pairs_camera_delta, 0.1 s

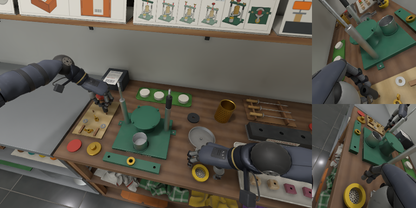R 162 224 511, 0 68 73, -85 -39 36, 72, tips 15 4 124, 24 90 126, 6 90 126, -9 40 66, -21 39 60. L -238 4 680, 0 69 73, -100 -3 2, 14, tips 15 -30 124, 24 -58 126, 6 -59 125, -10 -42 56, -22 -42 51. Base. Camera 573, 0 -68 -73

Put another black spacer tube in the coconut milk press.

R: position x=+0 y=+0 z=+0 grip=+1 thumb thumb_x=+0 thumb_y=+0 thumb_z=+0 index index_x=+0 index_y=-1 index_z=+0 middle middle_x=+0 middle_y=+0 middle_z=+0 ring ring_x=+0 ring_y=+0 ring_z=+0 little little_x=+0 little_y=+0 little_z=+0 | L: position x=+12 y=-27 z=-32 rotation rx=+0.3 ry=-0.5 rz=-0.6 grip=-14 thumb thumb_x=+1 thumb_y=-12 thumb_z=-3 index index_x=-1 index_y=+6 index_z=-2 middle middle_x=+0 middle_y=+6 middle_z=-3 ring ring_x=-1 ring_y=-1 ring_z=-1 little little_x=+0 little_y=+0 little_z=+0 | base forward=+0 left=+0 turn_left=+0.0
